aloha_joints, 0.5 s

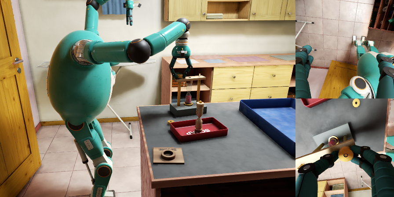R joints 83 73 -50 96 96 -106 -127, 473 -306 1069, 0 0 -100, -99 17 0, 21, tips 0 -19 145, 12 20 146, -12 18 146. L joints 17 138 25 96 -36 107 -62, 289 331 1297, 0 0 -100, 0 -100 0, 126, tips 0 75 145, 12 -74 147, -12 -74 147. Torso joints 476. Base. Camera 127 -1403 1355, 15 93 -34, 99 -16 -1
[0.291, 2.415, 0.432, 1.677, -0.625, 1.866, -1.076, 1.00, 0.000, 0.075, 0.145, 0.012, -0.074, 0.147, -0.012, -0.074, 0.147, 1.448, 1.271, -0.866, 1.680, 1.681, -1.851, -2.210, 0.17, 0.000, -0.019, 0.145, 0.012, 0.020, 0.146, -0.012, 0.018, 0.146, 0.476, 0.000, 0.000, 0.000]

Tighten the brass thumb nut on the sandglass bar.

[0.293, 2.414, 0.431, 1.678, -0.625, 1.866, -1.076, 1.00, 0.000, 0.075, 0.145, 0.012, -0.074, 0.147, -0.012, -0.074, 0.147, 1.453, 1.273, -0.871, 1.678, 1.686, -1.851, -1.319, 0.04, 0.000, -0.004, 0.139, 0.012, 0.008, 0.142, -0.012, 0.009, 0.142, 0.476, 0.000, 0.000, 0.000]
